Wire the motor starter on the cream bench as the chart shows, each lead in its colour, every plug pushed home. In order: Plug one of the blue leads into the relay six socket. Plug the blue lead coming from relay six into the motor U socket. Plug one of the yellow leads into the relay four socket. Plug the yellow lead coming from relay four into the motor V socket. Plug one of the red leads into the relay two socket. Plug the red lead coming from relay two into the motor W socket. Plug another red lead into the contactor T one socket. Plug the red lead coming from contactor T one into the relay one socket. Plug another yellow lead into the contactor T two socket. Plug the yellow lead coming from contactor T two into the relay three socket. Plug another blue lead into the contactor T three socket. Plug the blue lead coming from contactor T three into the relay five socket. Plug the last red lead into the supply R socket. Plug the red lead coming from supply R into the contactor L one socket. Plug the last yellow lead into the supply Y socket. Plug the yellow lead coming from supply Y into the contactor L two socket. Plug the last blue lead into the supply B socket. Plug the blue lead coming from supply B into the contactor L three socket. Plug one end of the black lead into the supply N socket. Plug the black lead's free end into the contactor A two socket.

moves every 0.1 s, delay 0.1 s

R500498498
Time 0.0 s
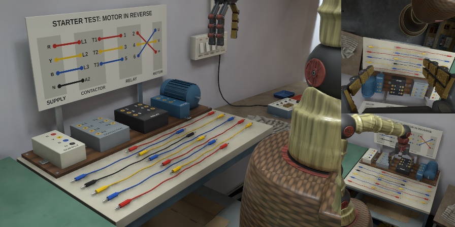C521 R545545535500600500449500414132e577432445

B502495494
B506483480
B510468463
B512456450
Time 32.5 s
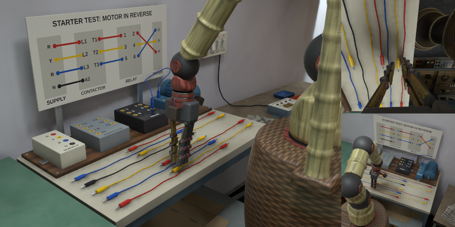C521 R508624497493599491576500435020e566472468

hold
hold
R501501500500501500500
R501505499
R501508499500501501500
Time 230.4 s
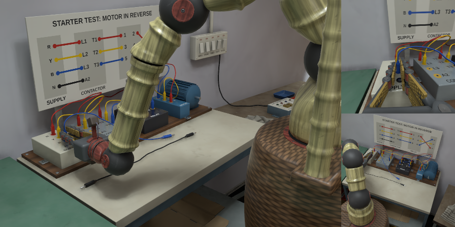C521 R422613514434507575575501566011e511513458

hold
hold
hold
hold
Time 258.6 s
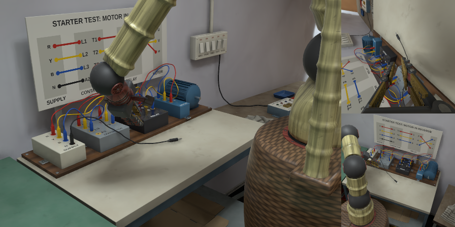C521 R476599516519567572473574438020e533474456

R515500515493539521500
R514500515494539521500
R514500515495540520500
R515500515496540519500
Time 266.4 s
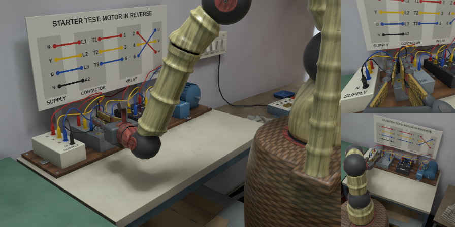C521 R445605526442507581582500558010e535508461

R502504501
R502505500
R502505500
R501505500
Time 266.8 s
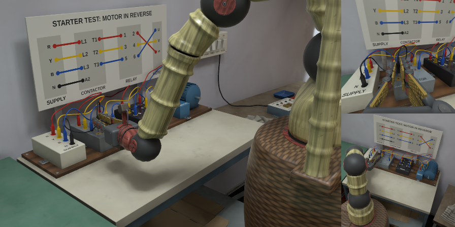C521 R445607526442506581582501558010e534510461

R501504500
R502503500
R502501500
hold
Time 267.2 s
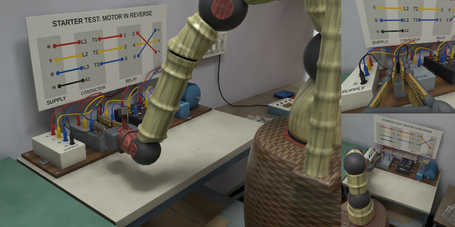C521 R445609526442506581582501558010e533512461

hold
R502502500
R502504500
R502506500499500499500
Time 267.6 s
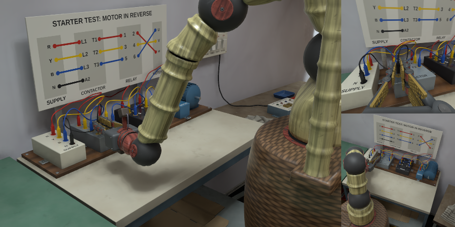C521 R445610526442506581582501558010e533512461

R503506500
R504506499498500499500
R504508499
R505510499498500498500
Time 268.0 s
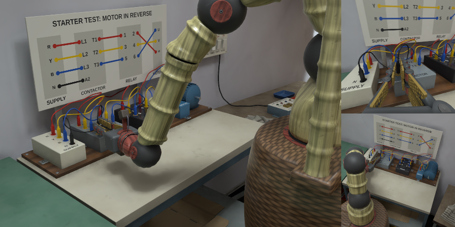C521 R445611526442506581582501558010e532513461

R505511498497500497500
R506513498
R507514498
R507511498
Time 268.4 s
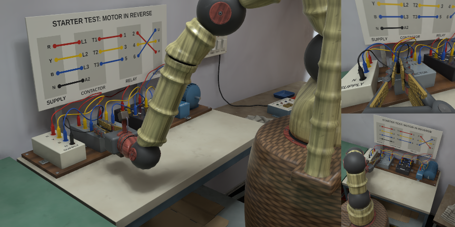C521 R445612526443506582582501557010e531514461

hold
Re475488504
hold
Re478489503
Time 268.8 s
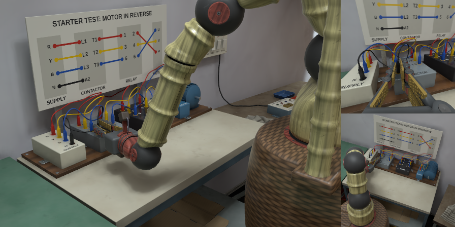C521 R445612526442506582582501558010e530514461

hold
hold
R505505499497500498500
R503499500498500499510
R503498500499500499509
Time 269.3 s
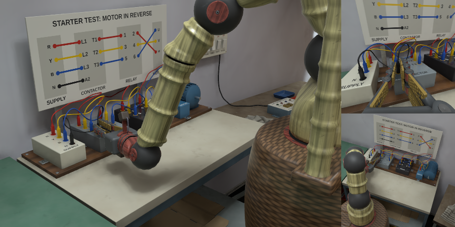C521 R445612526442506582582501558010e530514462

hold
hold
Re490494502
hold
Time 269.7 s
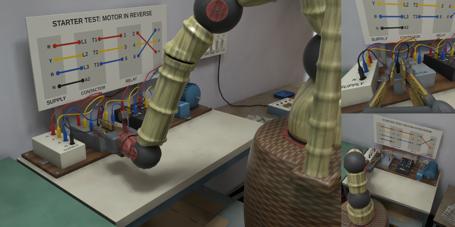C521 R446612526443507582582501558019e530513461

Re492497503
hold
hold
hold
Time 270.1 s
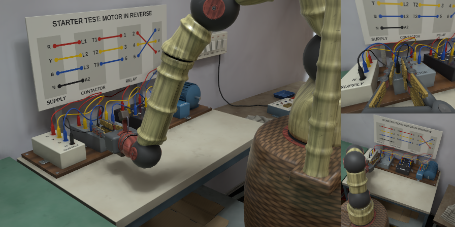C521 R445612526442507581582501558019e529512462

R509495490
R516490480
R523479469499499500500
R527469465498499499500
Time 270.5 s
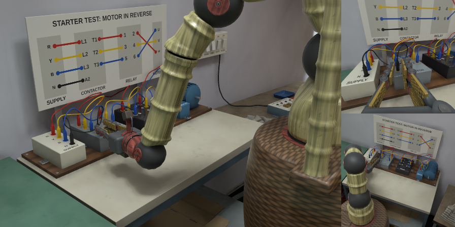C521 R450610521442508581582501558019e531509459

R527461466496500497500
R523456471494500495540
R519453477493501494540
R518453482492502493540
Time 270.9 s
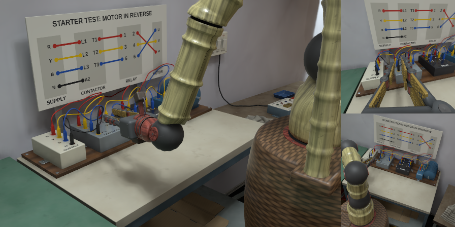C521 R460594507442517580581501559019e543491451

R515458487492502494540
R512465490494501496540
R509474493496500497540
R507479495498500498540
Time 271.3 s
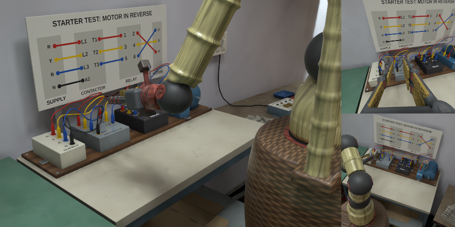C521 R466578501444529578581500558033e559471449

R505486497499500499540
R503493498499500500534
Re479489498
Re477490498
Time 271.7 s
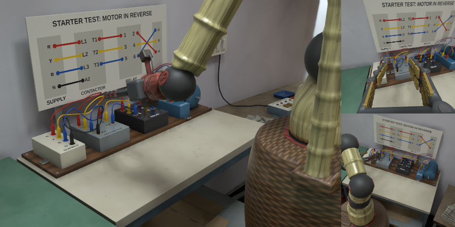C521 R467574500444531577581501558068e565466449

Re483494498
R501498501
hold
hold
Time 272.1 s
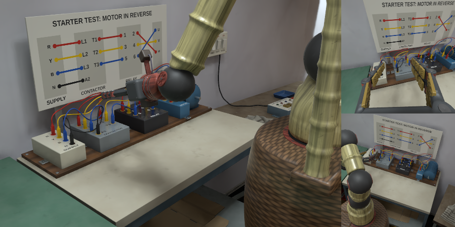C521 R467574500445531577581501558080e561463449

hold
hold
hold
hold
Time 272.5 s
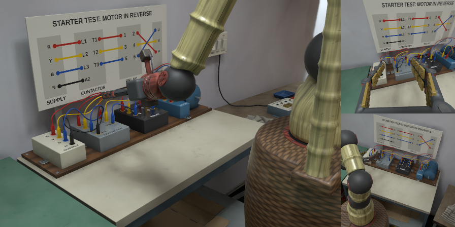C521 R467574500445531577581501558080e561463449

hold
hold
hold
hold
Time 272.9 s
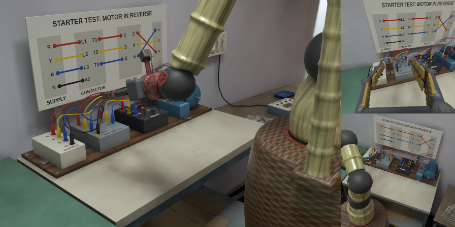C521 R467574500445531577581501558080e561463449

done
